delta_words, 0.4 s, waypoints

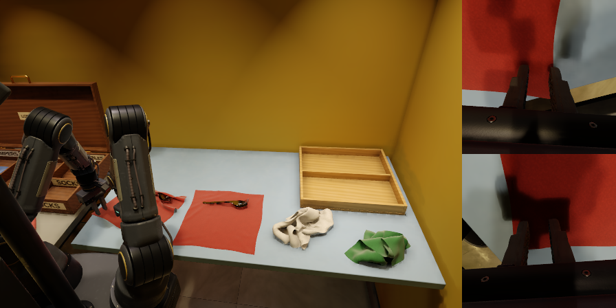R -406 813 778, 0 100 0, 55 0 83, 22. L -586 827 874, 0 100 -1, -55 -1 -83, 23. Base. Camera 1634, -4 56 83, 100 7 0

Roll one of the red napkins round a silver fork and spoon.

R left 11 down 26 near 18 tipaway 0 L down 15 near 1 B500500500
